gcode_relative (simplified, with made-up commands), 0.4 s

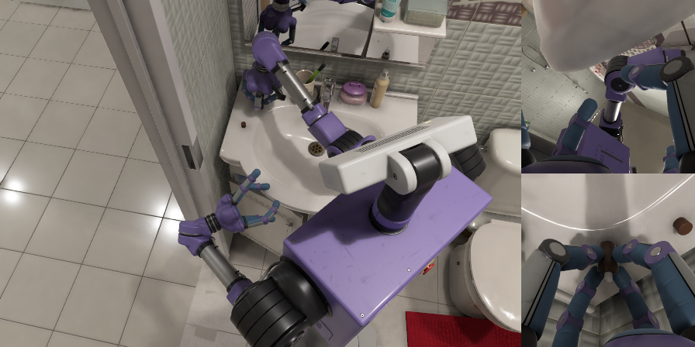R 702 -262 915, 13 2 -99, 77 63 11, 22, tips 0 -22 179, 21 0 179, 0 19 178, -20 0 178. L 387 -37 903, -26 -96 10, 96 -27 -12, 50, tips 0 35 179, 145 0 159, 0 -35 179, -146 0 158. Camera -78 351 2085, 40 -31 -86, -64 -77 -3

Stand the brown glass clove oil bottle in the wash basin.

T1 G91 G1 X0.1 Y-0.1 Z-4.9 A0.0 B0.0 C0.0 S6.5
T2 G91 G1 X0.0 Y0.0 Z0.0 A0.0 B0.0 C0.0 S50.1
T2 M100 (index) -0.9 0.0 0.1
